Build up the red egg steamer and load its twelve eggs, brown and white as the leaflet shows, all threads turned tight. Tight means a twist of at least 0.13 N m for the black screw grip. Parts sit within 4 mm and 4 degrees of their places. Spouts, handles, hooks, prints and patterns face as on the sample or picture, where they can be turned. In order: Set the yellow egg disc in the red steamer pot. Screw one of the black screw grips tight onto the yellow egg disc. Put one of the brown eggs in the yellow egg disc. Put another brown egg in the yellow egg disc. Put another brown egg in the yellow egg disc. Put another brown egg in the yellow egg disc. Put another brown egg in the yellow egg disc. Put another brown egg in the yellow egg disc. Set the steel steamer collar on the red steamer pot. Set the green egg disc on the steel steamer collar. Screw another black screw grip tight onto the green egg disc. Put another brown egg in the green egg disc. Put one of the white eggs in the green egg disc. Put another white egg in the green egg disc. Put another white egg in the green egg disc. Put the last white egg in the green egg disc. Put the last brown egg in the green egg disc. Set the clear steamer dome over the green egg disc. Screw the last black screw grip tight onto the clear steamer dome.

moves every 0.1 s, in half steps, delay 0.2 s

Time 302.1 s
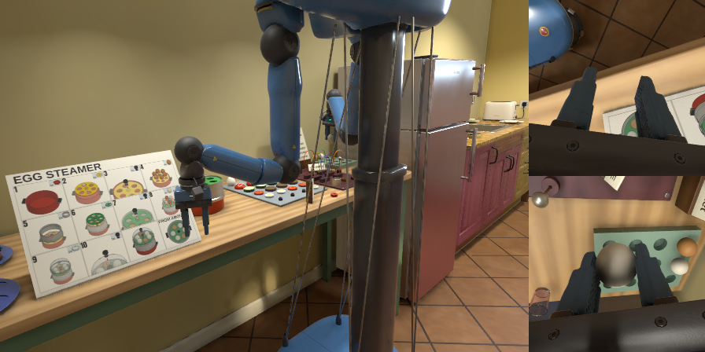C515 R583570689497597523420484557037e591553610 L448597461499600500402499483041e512562502

R434456430519504513500
R430464428514504517500
R426478426507502518500
R422488425502502517500
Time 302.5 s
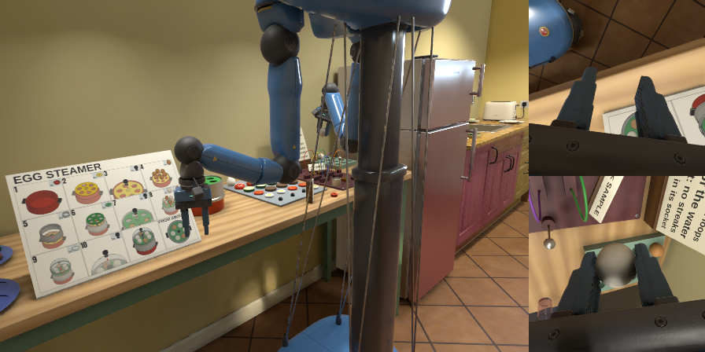C515 R569559674490591540424467556037e589559594 L448597461499600500402499483041e512562502

R419498425496502517500
R416506424493500517500
R416508424490500516500
R418508423489502515500
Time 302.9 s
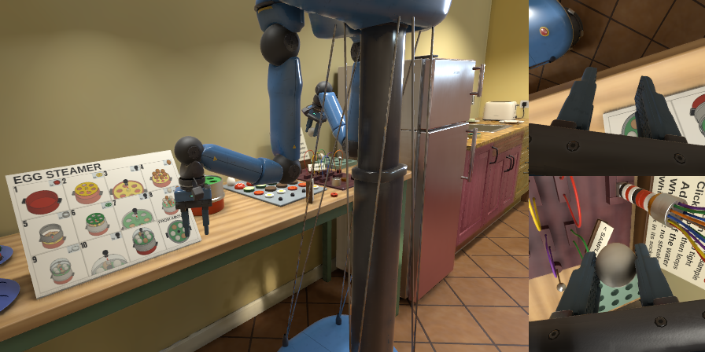C515 R552557657479589541430457557037e588561583 L448597461499600500402499483041e512562502

R416508424486502515500
R415508426485500513500
R415508426485500510500
R413508427484502509500
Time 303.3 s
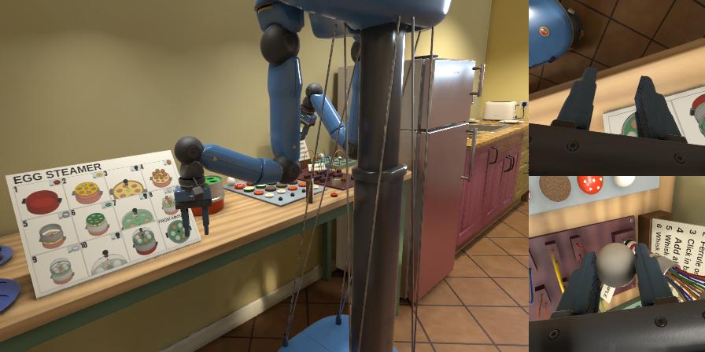C515 R533558640470589534435455562037e588562577 L448597461499600500402499483041e512562502

R413508430484502509500
R412508431484502509500
R410506430484502506500
R412506431484502503500
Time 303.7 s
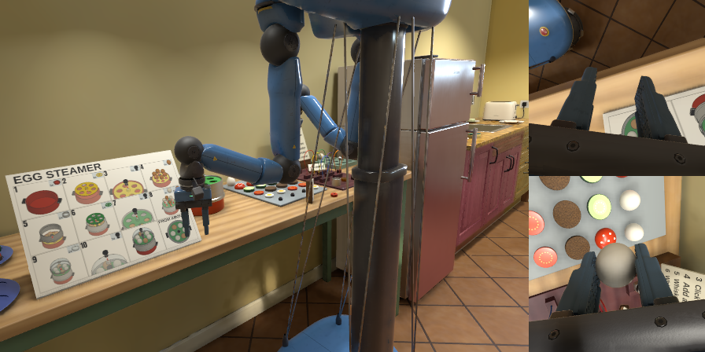C515 R515560624465591524439459567037e584562577 L448597461499600500402499483041e512562502

R412508431484504500500
R412508431486504499500
R413506433487502498500
R411506434488504495500
